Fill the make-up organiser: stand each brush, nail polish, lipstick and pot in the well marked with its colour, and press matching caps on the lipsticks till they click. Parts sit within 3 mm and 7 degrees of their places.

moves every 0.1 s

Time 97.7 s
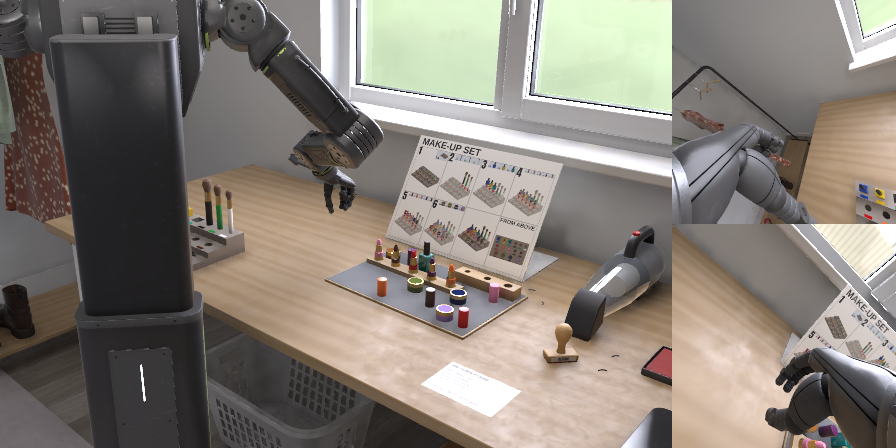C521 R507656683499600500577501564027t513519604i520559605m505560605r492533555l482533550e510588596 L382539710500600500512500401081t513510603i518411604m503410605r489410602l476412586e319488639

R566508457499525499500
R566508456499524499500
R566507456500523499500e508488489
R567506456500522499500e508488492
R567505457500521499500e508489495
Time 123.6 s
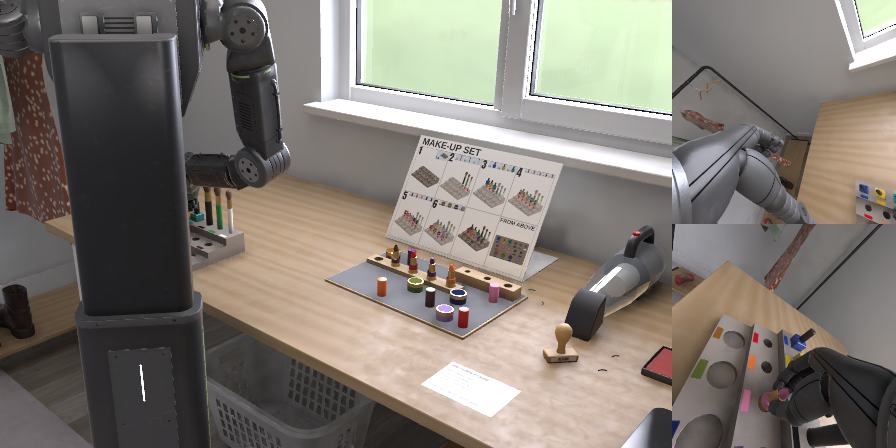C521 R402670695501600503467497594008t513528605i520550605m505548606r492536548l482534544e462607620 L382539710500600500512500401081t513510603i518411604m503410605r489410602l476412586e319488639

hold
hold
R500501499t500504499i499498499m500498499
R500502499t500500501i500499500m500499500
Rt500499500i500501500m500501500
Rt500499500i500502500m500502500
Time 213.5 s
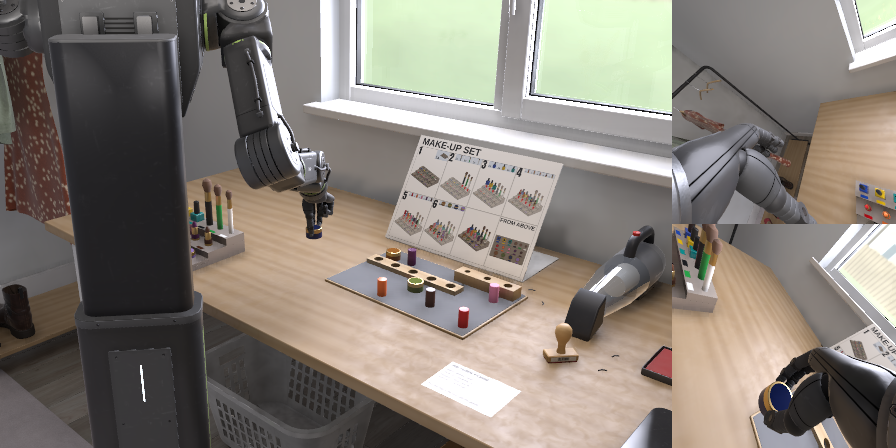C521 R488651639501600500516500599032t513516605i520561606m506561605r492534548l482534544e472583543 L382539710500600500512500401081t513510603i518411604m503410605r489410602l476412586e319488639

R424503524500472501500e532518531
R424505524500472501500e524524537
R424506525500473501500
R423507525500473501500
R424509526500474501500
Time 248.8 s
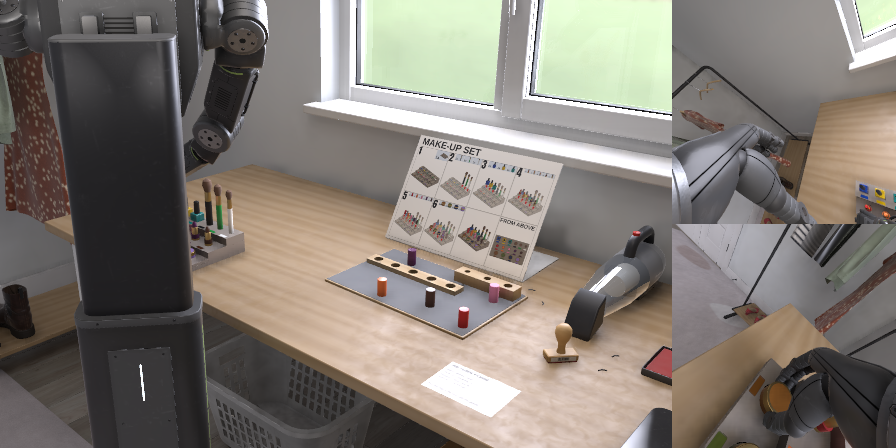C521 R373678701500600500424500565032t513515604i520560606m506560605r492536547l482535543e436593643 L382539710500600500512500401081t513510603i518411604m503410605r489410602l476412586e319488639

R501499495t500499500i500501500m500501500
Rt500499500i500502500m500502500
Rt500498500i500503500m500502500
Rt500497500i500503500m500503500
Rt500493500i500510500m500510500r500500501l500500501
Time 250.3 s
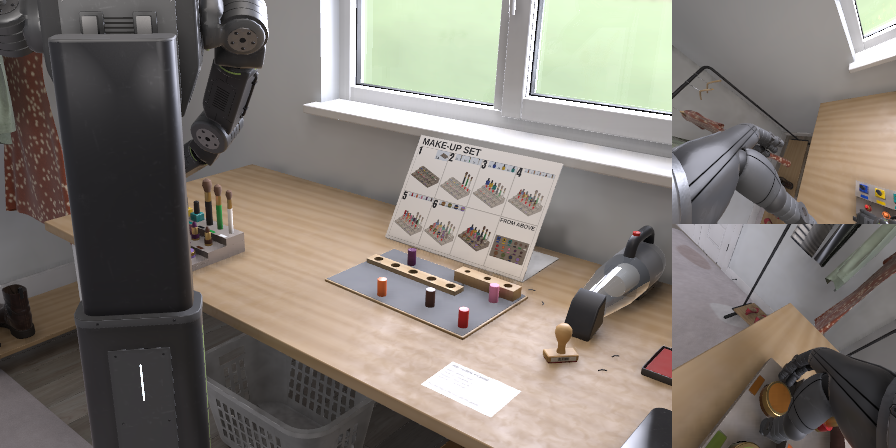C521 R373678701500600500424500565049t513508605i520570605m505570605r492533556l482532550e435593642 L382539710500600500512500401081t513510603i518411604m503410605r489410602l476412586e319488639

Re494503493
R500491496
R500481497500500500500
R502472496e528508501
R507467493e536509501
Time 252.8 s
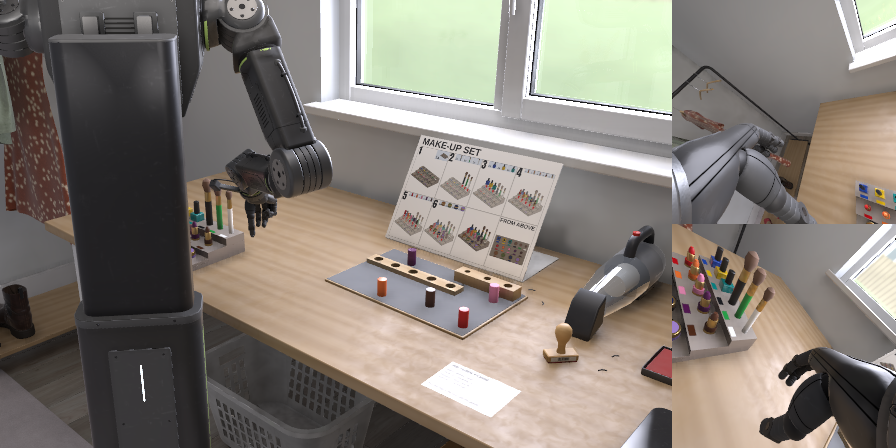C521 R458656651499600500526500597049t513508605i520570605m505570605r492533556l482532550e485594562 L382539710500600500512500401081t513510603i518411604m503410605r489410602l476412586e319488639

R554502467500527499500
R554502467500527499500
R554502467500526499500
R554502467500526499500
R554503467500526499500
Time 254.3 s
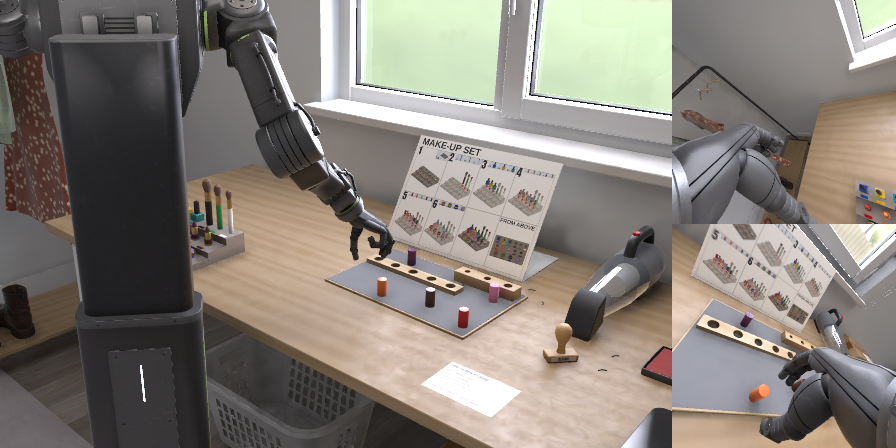C521 R525658615499600500596501526049t513508605i520570605m505570605r492533556l482532550e481577541 L382539710500600500512500401081t513510603i518411604m503410605r489410602l476412586e319488639

R563507460500526499500
R564508459500526499500
R563509459500525500500
R563510458500524500500
R562512457500522500500e529507523
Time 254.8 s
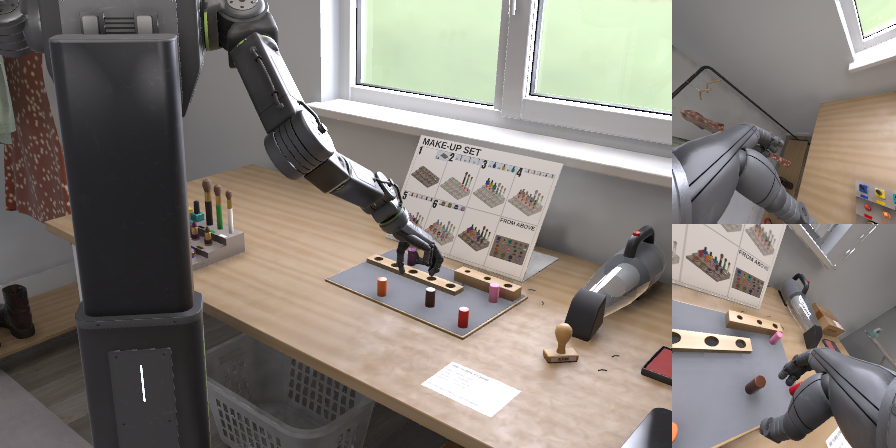C521 R549661599499600500600501494049t513508605i520570605m505570605r492533556l482532550e485578544 L382539710500600500512500401081t513510603i518411604m503410605r489410602l476412586e319488639

R559514457500520499500e530507525
R555515457500518499500
R545517460500515499500
R534518465
R520515474
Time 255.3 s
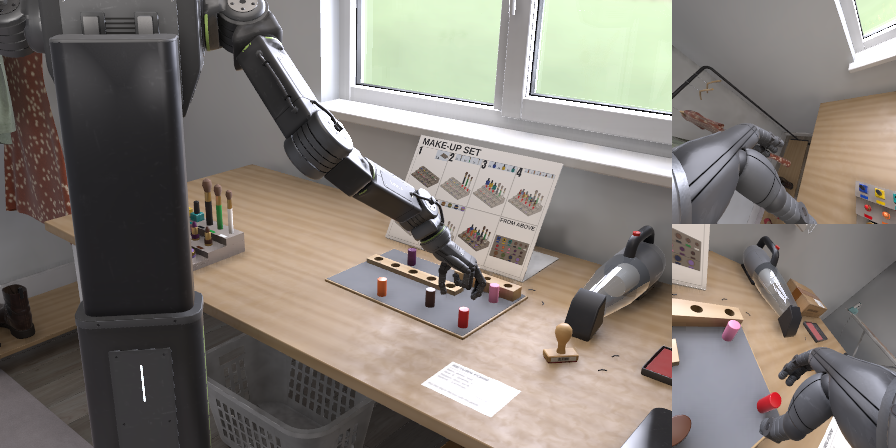C521 R567666586500600500597501475049t513508605i520570605m505570605r492533556l482532550e493580550 L382539710500600500512500401081t513510603i518411604m503410605r489410602l476412586e319488639

R510510484
hold
hold
hold
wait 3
R498501499
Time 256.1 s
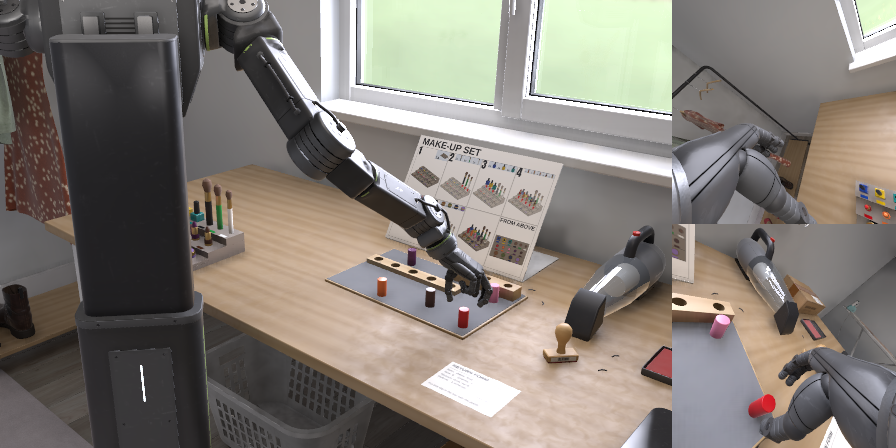C521 R570669582500600500596500473049t513508605i520570605m505570605r492533556l482532550e494581552 L382539710500600500512500401081t513510603i518411604m503410605r489410602l476412586e319488639

R497501500
hold
hold
hold
hold
R499509499t500504500i500496500m500496500
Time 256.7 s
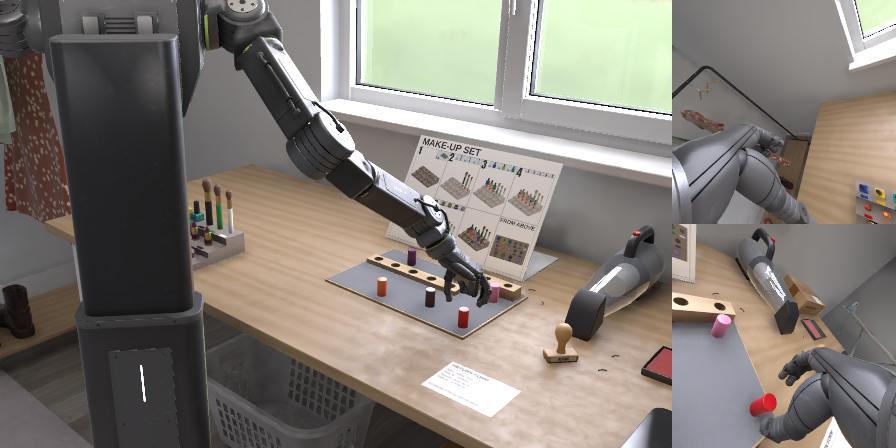C521 R570669582500600500596500473049t513508605i520570605m505570605r492533556l482532550e494581552 L382539710500600500512500401081t513510603i518411604m503410605r489410602l476412586e319488639

R499516499500501500500t500505500i500495500m500495500
R499520499i500495500
R498519499t499504500i500495500m500495500
R498514499t499501500i500499500m500499500
Rt500504500i500498500m500498500r500500499l500501499
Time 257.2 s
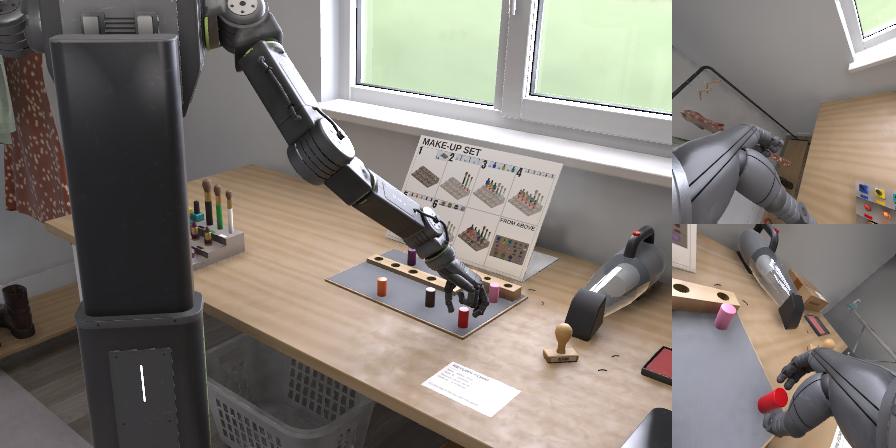C521 R570675582500600500596500473037t513514605i520564605m505564605r492533556l482532550e494584556 L382539710500600500512500401081t513510603i518411604m503410605r489410602l476412586e319488639

Rt500501500l500501500
Rt500503500
Rt500507499i500496500m500496500r499501499l500500499
Rt500502500i500499500m500499500r499500500l500499500
Rt500501500i500498500m500498500r500500501
R499501499t500503500i500496500m500496500l500500501
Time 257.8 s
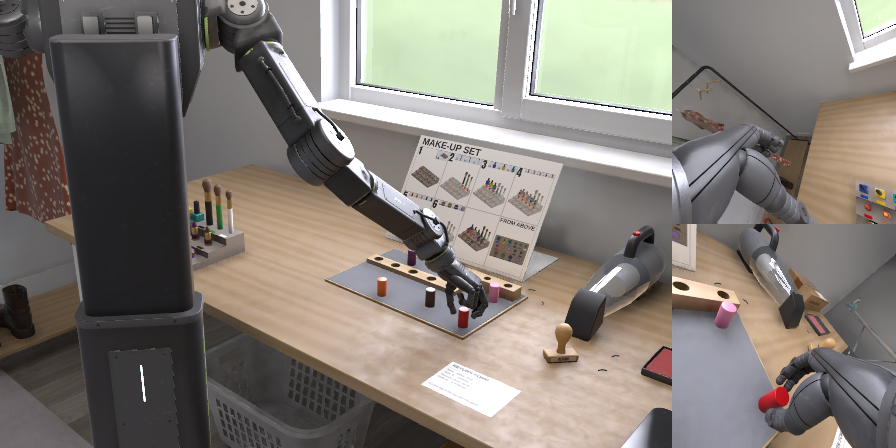C521 R570676582500600500596500472030t513519604i520561605m505561605r491533555l482533550e494585557 L382539710500600500512500401081t513510603i518411604m503410605r489410602l476412586e319488639

R499502499t500504500
Rt500504500i500495500m500496500
Rt500504500i500495500m500496500
Rt500504500i500495500m500496500
Rt500504500i500495500m500496500
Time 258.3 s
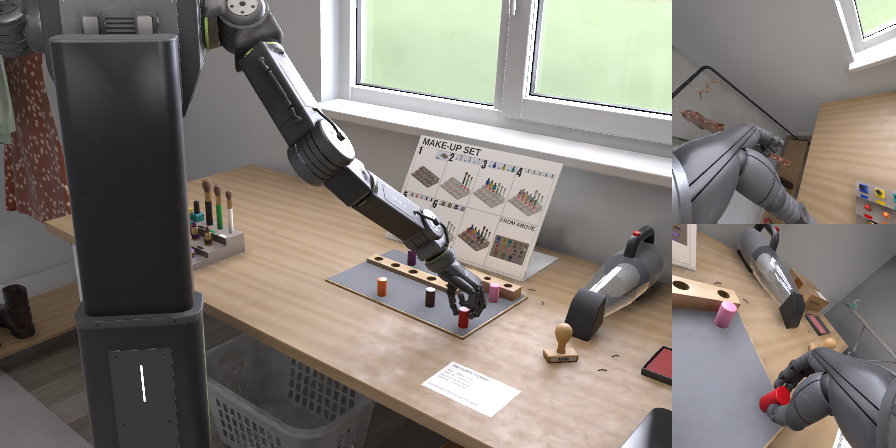C521 R570676582500600500596500473018t513524604i520554605m505555605r492534556l482533550e494585557 L382539710500600500512500401081t513510603i518411604m503410605r489410602l476412586e319488639

Rt500499500i500499500m500495500
Rt500503499i500499499m500499499
Rt501509498i499497499m500498499r500500498l500500498
Rt501511497i499496499l501500498
Rm500497499r500500497l501500498
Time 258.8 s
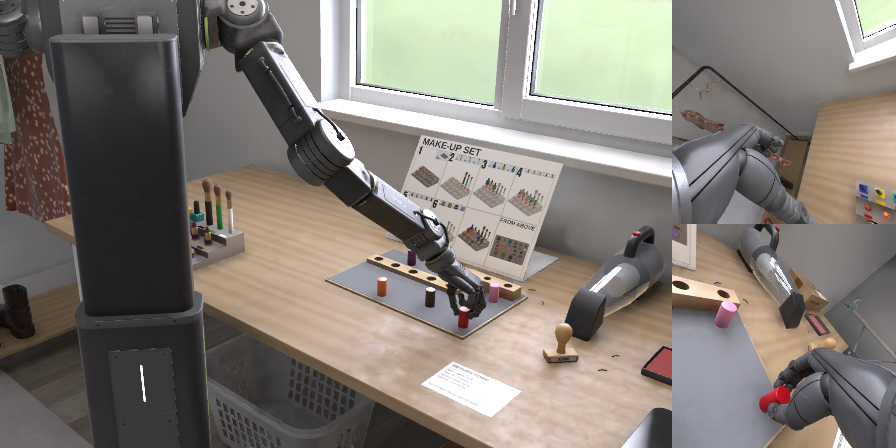C521 R570676582500600500596500472015t513525604i520553605m505554605r492534554l482533549e494585557 L382539710500600500512500401081t513510603i518411604m503410605r489410602l476412586e319488639

Ri499494498m500495498l501500498
Rr500500498
Rr500500498l500500498
R498498500t501510498r500500498l500500498
R496489501r500500498
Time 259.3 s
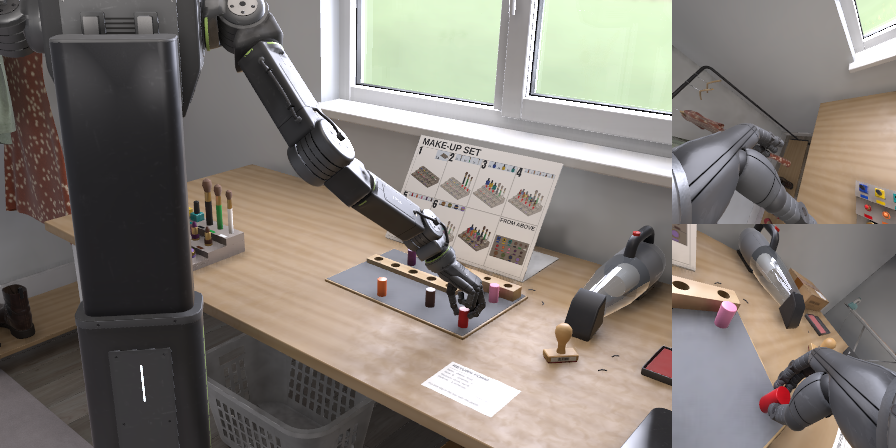C521 R570676582500600500596500472015t513525604i520552605m505553605r492533551l482533546e494585557 L382539710500600500512500401081t513510603i518411604m503410605r489410602l476412586e319488639

R492479503500499500500r500500498l500500498
R481470509500496500500t501510497r500500498e499485482
R468466517500492500500e494483477
R453467524500488500500e486485476
R443470530500484501500r499501499l500501499e479491479
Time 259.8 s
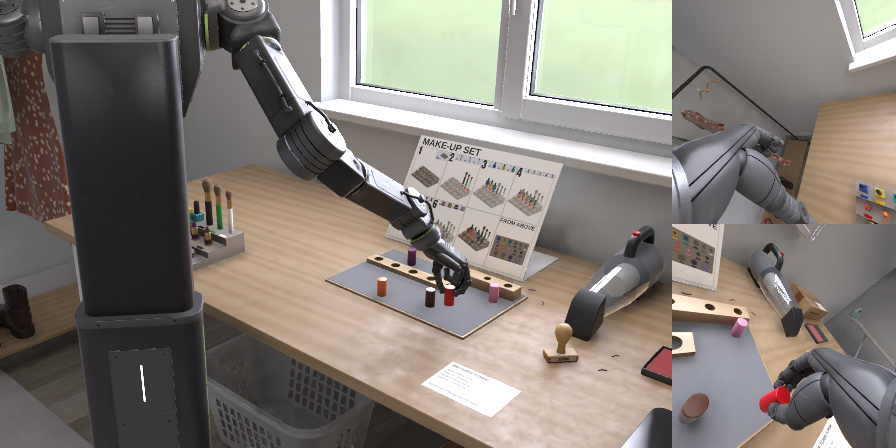C521 R561664588500600499598499480015t513525604i520552605m505553605r492533549l482533544e490580548 L382539710500600500512500401081t513510603i518411604m503410605r489410602l476412586e319488639

R438475533501482501500e478495483
R435478535501481501500e480496487
R434481536501479501500e484497490
R433483536501478500500r500501499l500501499e488497493
R433486537501477501500
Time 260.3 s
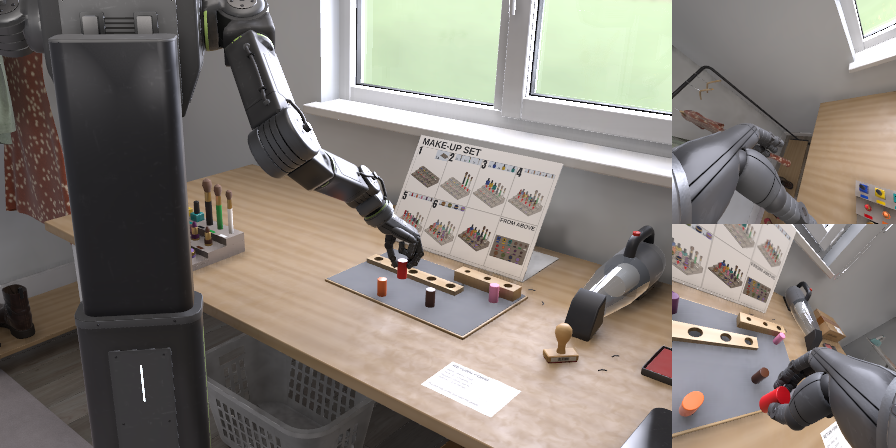C521 R539656601500600499600500503015t513525604i520552605m505553605r491534548l482534543e479576540 L382539710500600500512500401081t513510603i518411604m503410605r489410602l476412586e319488639

R433487537501476501500
R432488537500476501500
R432489537500475501500e501505504
R433490537500474500500e505507506
R433490537501474501500e508509509
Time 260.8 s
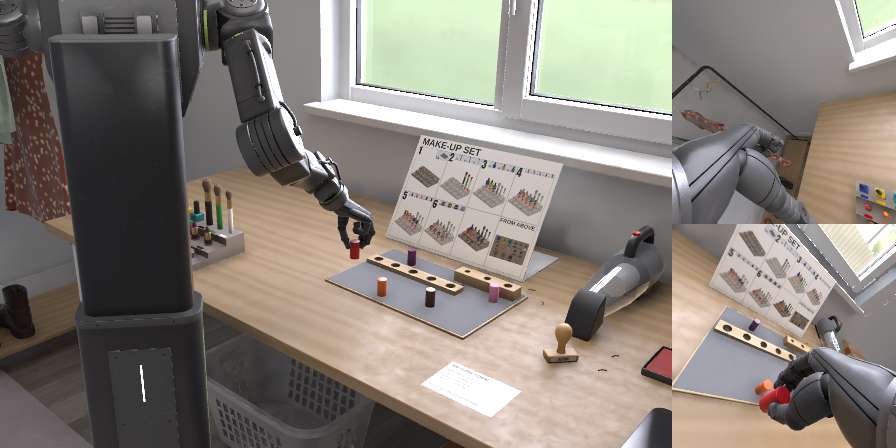C521 R511651617501600499593500538015t513525604i520552605m505553605r491535547l482535543e474576538 L381539710500600500512500401081t513510603i518411604m503410605r489410602l476412586e319488639

R434491537501473501500e519509513
R435492537501473501500e528511518
R436493536501473501500e530515523
R437494536500473501500e526521527
R437494536500473501500e521525531
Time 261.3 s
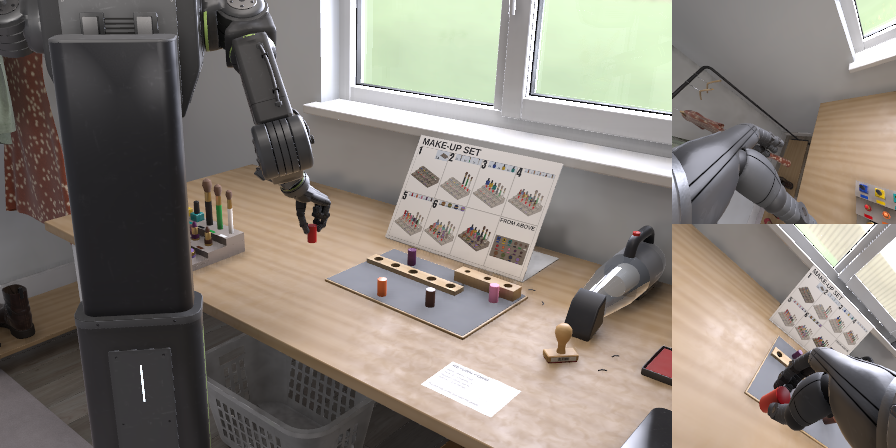C521 R490648630500600500576500564015t513525604i520552605m505553605r491535547l482535543e478579541 L382539710500600500512500401081t513510603i518411604m503410605r489410602l476412586e319488639

R437494536500473501500e518529535
R437495536501473501500e516531539
R438496536501473500500e514533543
R438496537500473500500e512535548
R438497538500473500500e509535553
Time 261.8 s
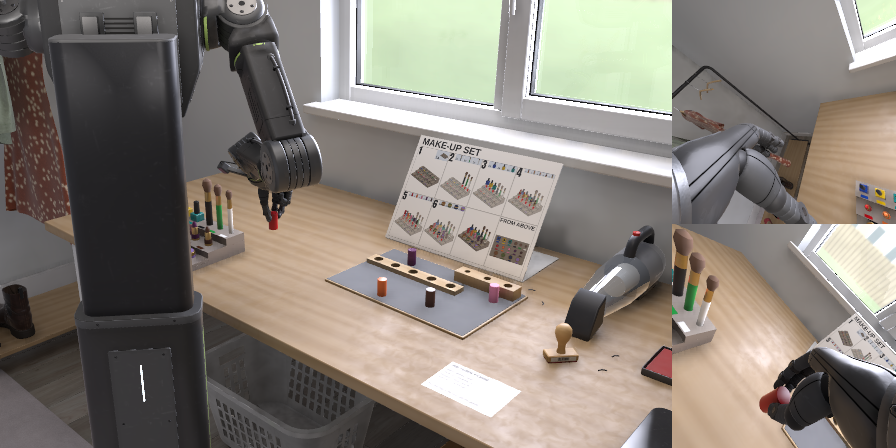C521 R464645646500600500547500588015t513525604i520552605m505553605r491535547l482535543e481589552 L382539710500600500512500401081t513510603i518411604m503410605r489410602l476412586e319488639

R438497538500473501500
R438498539500473501500
R437498540500473501500
R437499541500473500500
R436499542500473500500
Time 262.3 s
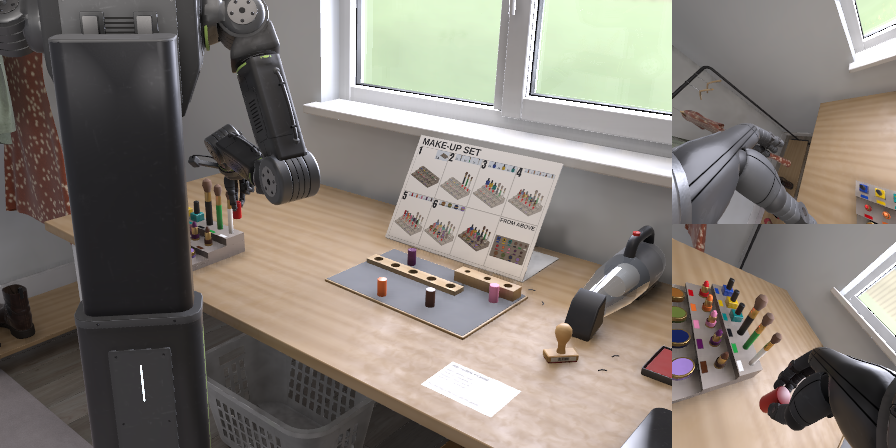C521 R443644660500600500518500598015t513525604i520552605m505553605r491535547l482535543e479601571 L382539710500600500512500401081t513510603i518411604m503410605r489410602l476412586e319488639

R436500543500473500500
R436501544500474501500
R437502545501474501500
R437503546501475501500e481509575
R438504546501476501500e482503578
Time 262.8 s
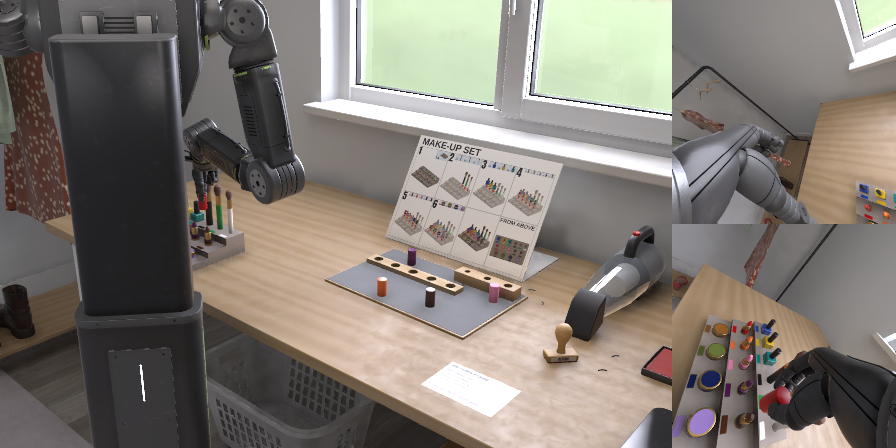C521 R417645679500600500481500598015t513525604i520552605m505553605r491535547l482535542e471608595 L382539710500600500512500401081t513510603i518411604m503410605r489410602l476412586e319488639

R438505547500477501500e484496583
R440507548500478501500e483489585
R441509550500479501500e482481586
R445512551501481500500e475477580
R449514550501483500500
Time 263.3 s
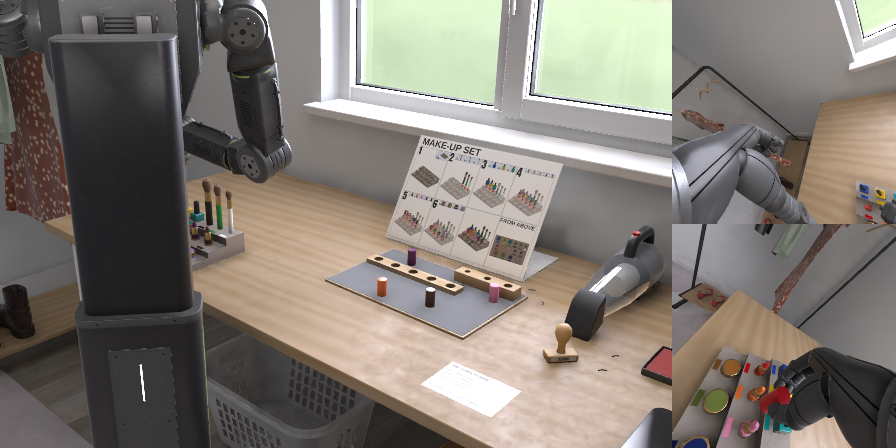C521 R394649698500600499454501589015t513525604i520552605m505553605r491535547l482535542e462605624 L382539710500600500512500401081t513510603i518411604m503410605r489410602l476412586e319488639

R454516548501485500500
R462517542501489501500
R471516534
R482512522
hold
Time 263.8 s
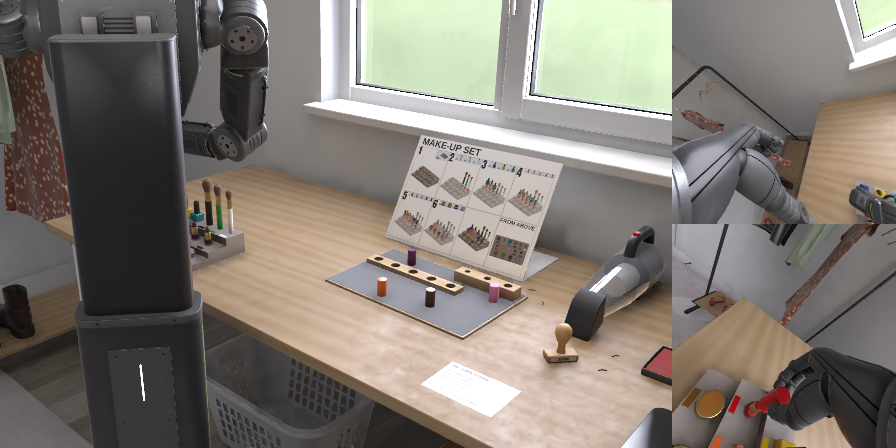C521 R382654712500600500444500583015t513525604i520552605m505553605r491535547l482535542e448597640 L381539710500600500512500401081t513510603i518411604m503410605r489410602l476412586e319488639

hold
hold
hold
hold
hold
R500501497
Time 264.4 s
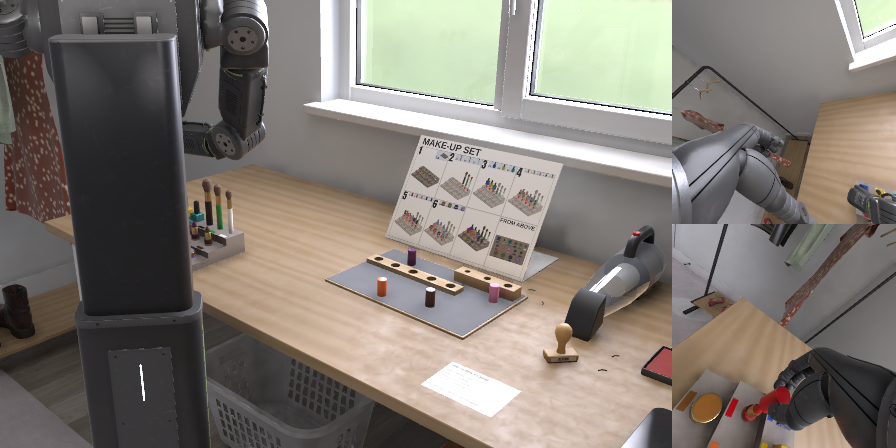C521 R381655714499600500444499583015t513525604i520552605m505553605r491535547l482535542e447597641 L382539710500600500512500401081t513510603i518411604m503410605r489410602l476412586e319488639

hold
R501503496
R500505497
R500506497
R499507498
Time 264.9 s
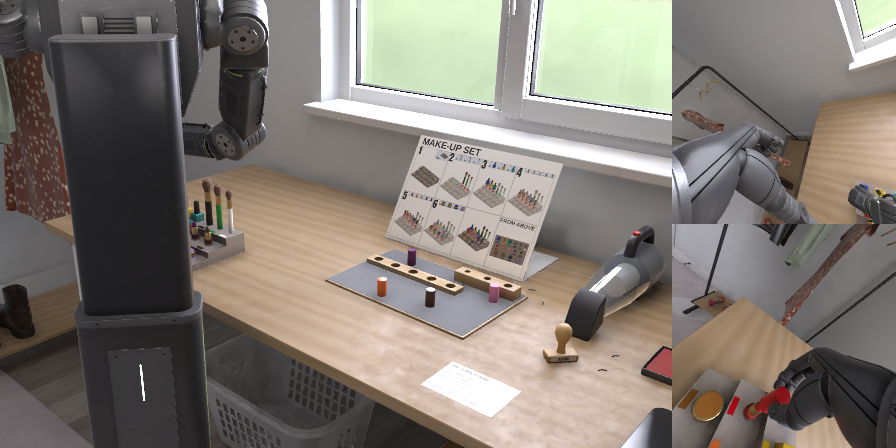C521 R382656713499600500444500583015t513525604i520552605m505553605r491535547l482535542e447597641 L382539710500600500512500401081t513510603i518411604m503410605r489410602l476412586e319488639

R499507498
R499507498
R499507497
R500507497
R499507497
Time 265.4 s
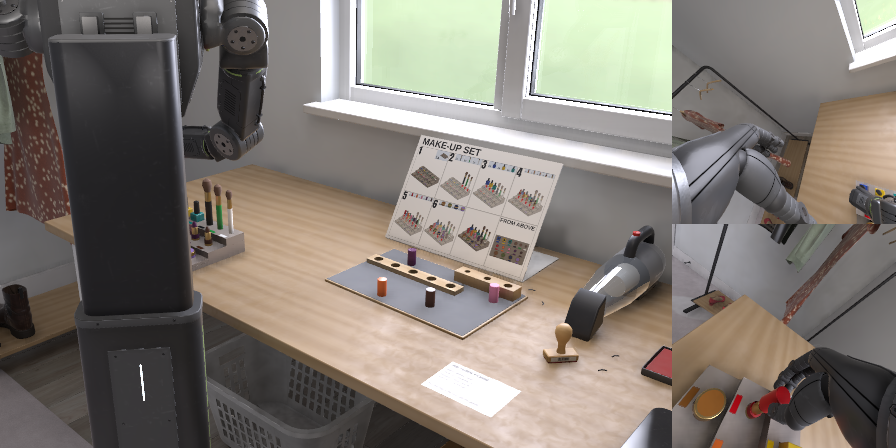C521 R382659713500600500444500583015t513525604i520552605m505553605r491535547l482535542e446597641 L382539710500600500512500401081t513510603i518411604m503410605r489410602l476412586e319488639

R499507498
R499507498
R499507498
R500507497i500496499r500501500
R500507497
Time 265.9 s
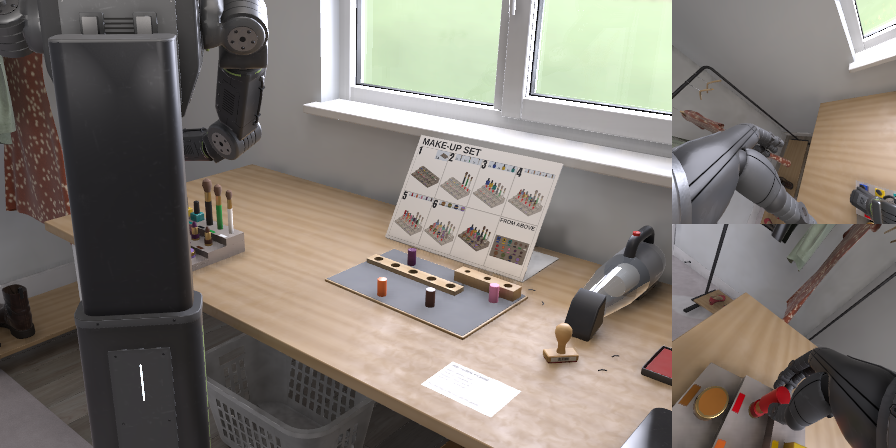C521 R381662713499600500444499583015t513525604i520552605m505553605r492535547l482535542e445597641 L382539710500600500512500401081t513510603i518411604m503410605r489410602l476412586e319488639

R500507497
R500507497
R499507497
R499506497e497491511
R499505497e498491512
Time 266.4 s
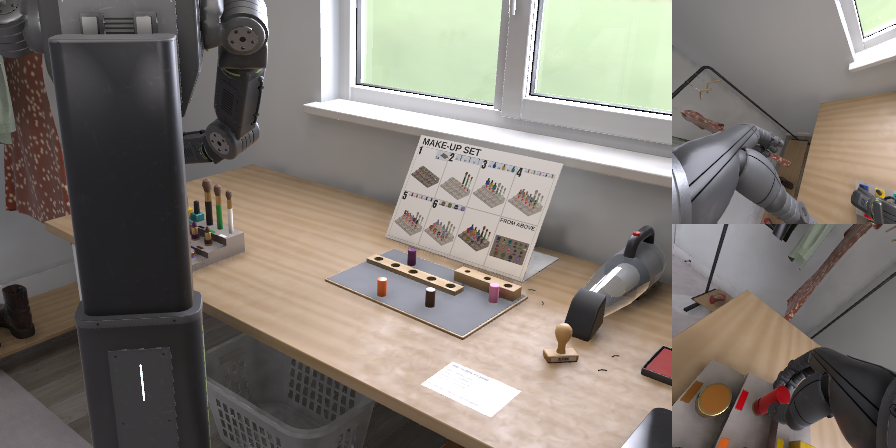C521 R382664713500600500444500583015t513525604i521552605m505553605r492536547l482535542e444596641 L382539710500600500512500401081t513510603i518411604m503410605r489410602l476412586e319488639

Re499492511
hold
hold
hold
R500501497t500505499i499498499m500497499
Rt499500500i500499500m500499500
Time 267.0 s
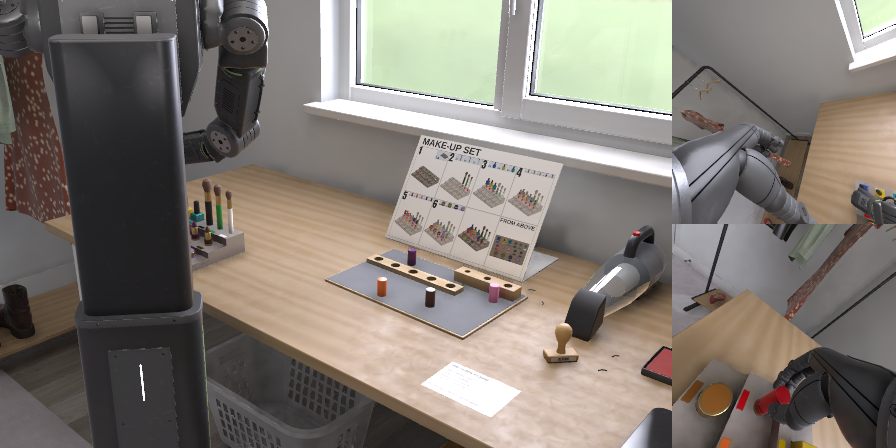C521 R382665713499600500444499583015t513525604i521552605m505553605r492536547l482535542e444595642 L382539710500600500512500401081t513510603i518411604m503410605r489410602l476412586e319488639

Rt500499500i500501500m500501500
Rt500499500i500502500m500502500
R500495498t500498500i500503500m500503500
R499489498t500498500i500503500m500503500
R500484498499499499500t500497500i500504500m500503500r500500501l500500501
